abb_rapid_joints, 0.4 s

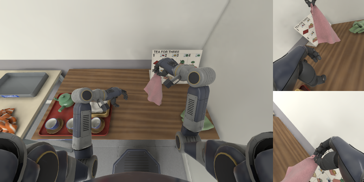R joints 10 24 -9 119 28 -84 -15, 512 -119 365, 37 20 -91, 80 42 43, 0, tips 17 44 122, 24 58 125, 7 55 124, -10 43 56, -22 42 51. L joints 14 6 -12 115 38 -89 -30, 413 90 222, -1 -24 -97, -74 65 -16, 48, tips 15 -16 124, 24 -78 125, 6 -78 125, -10 -41 66, -21 -40 59. Torso joints 714. Base. Head 0 54. Camera 106 0 765, 58 0 -81, 0 -100 0
T_ROB_R: MoveAbsJ [10.3,24.4,-9.1,119.0,28.4,-83.7,-14.7], vmax, fine, tool0;
T_ROB_R: g_MoveTo 0.0;
T_ROB_R: Set_thumb [17.0,44.4,122.0];
T_ROB_R: Set_index [24.0,57.7,125.3];
T_ROB_R: Set_middle [7.0,55.2,124.3];
T_ROB_R: Set_ring [-9.7,43.2,55.8];
T_ROB_R: Set_little [-21.9,41.8,51.1];
T_ROB_L: MoveAbsJ [14.3,5.6,-11.5,114.9,38.4,-88.8,-30.4], vmax, fine, tool0;
T_ROB_L: g_MoveTo 47.6;
T_ROB_L: Set_thumb [14.6,-15.7,124.3];
T_ROB_L: Set_index [23.6,-78.2,125.1];
T_ROB_L: Set_middle [6.5,-78.4,125.4];
T_ROB_L: Set_ring [-9.7,-40.6,66.4];
T_ROB_L: Set_little [-21.0,-39.6,59.1];
Set_torso [713.8];
Set_base [0.0,0.0,0.0];
Set_head [-0.1,54.5];

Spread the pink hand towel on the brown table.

T_ROB_R: MoveAbsJ [13.3,25.4,-7.5,117.7,37.8,-86.9,-21.5], vmax, fine, tool0;
T_ROB_R: Set_thumb [18.3,65.1,111.9];
T_ROB_R: Set_index [21.1,44.3,119.9];
T_ROB_R: Set_middle [4.9,44.3,118.1];
T_ROB_R: Set_ring [-9.8,43.4,55.6];
T_ROB_R: Set_little [-21.5,41.6,51.3];
T_ROB_L: MoveAbsJ [14.3,4.2,-10.5,113.3,41.3,-85.1,-22.9], vmax, fine, tool0;
T_ROB_L: g_MoveTo 49.9;
T_ROB_L: Set_thumb [14.6,-13.7,124.3];
T_ROB_L: Set_index [23.6,-79.5,125.1];
T_ROB_L: Set_middle [6.5,-79.8,125.4];
T_ROB_L: Set_little [-20.8,-39.6,59.3];
Set_base [-0.1,0.0,0.0];
